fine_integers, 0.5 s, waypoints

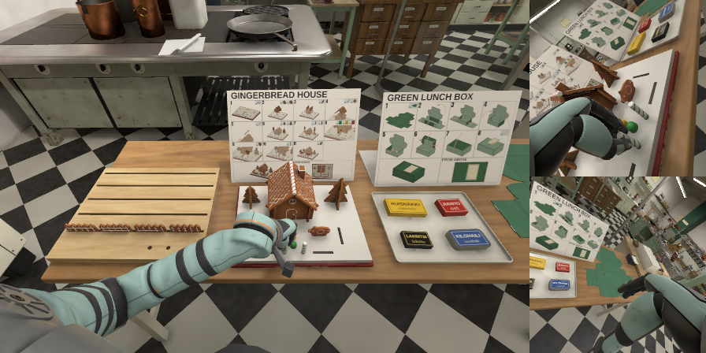R 395 -385 1276, -1 0 -100, 91 -42 -1, 81, tips 13 -10 103, 18 89 104, 3 90 105. L 401 108 918, 4 -2 -100, -97 22 -5, 3, tips 13 -31 104, 18 -48 105, 4 -44 105. Base. Camera 84 29 1487, 65 27 -71, 37 -93 -1
39529,-38543,127637,-26459,-16815,77,8060,1265,-1035,10330,1783,8899,10428,340,8963,10528,40057,10823,91826,-19433,24383,-646,252,1274,-3088,10423,1790,-4848,10532,390,-4352,10519,0,0,0

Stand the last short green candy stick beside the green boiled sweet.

39536,-38557,127650,-26467,-16821,87,8060,1258,-1031,10331,1785,8896,10429,337,8961,10529,40058,10823,91748,-19434,24386,-642,1170,1274,-2686,10432,1790,-5265,10539,386,-4911,10506,-14,10,1
